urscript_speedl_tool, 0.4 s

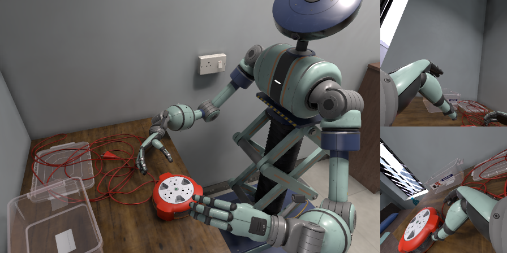R -116 642 689, 48 36 -80, -86 1 -51, 85, tips 15 -3 124, 21 97 126, 4 97 125, -12 98 122. L 54 493 395, -72 33 61, 64 65 41, 96, tips 15 12 123, 21 -106 124, 4 -106 125, -13 -107 122. Camera 708, 0 57 82, 100 -1 0

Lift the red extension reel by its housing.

speedl(in_tool([-0.018, -0.009, 0.046, 0.00, 0.00, 0.00]), a=5) # right
rq_move(28) # right
set_thumb([0.000, 0.000, 0.000]) # right
set_index([0.000, 0.000, 0.000]) # right
set_middle([0.000, 0.000, 0.000]) # right
set_ring([0.000, 0.000, 0.000]) # right
speedl(in_tool([0.000, 0.000, 0.000, 0.00, 0.00, 0.00]), a=5) # left
rq_move(0) # left
set_thumb([0.000, 0.000, 0.000]) # left
set_index([0.000, 0.000, 0.000]) # left
set_middle([0.000, 0.000, 0.000]) # left
set_ring([0.000, 0.000, 0.000]) # left
